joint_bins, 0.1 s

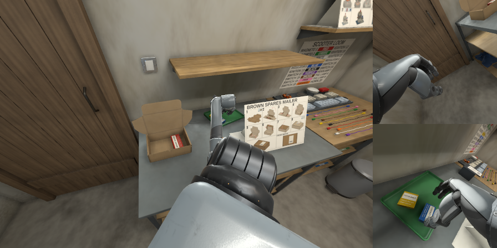R joints 7 26 66 82 -11 -72 47, 237 -814 884, 26 -8 -96, -30 -95 0, 70, tips 17 3 124, 28 90 125, 6 90 124, -13 40 67. L joints -28 84 12 134 82 -35 -6, 456 292 957, 13 -11 -99, -77 62 -17, 30, tips 17 -23 124, 26 -70 124, 6 -70 125, -13 -40 66. Torso joints 671. Base. Head -59 42. Camera 94 -71 1432, 39 -63 -67, -85 -52 0

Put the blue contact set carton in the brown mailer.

128 127 127 125 127 132 130 188 128 128 128 128 128 128 128 128 128 128 128 128 128 128 128 128 128 128 128 80 128 128 128 128 128 128 128 128 128 128 128 128 128 128 128 128 128 128
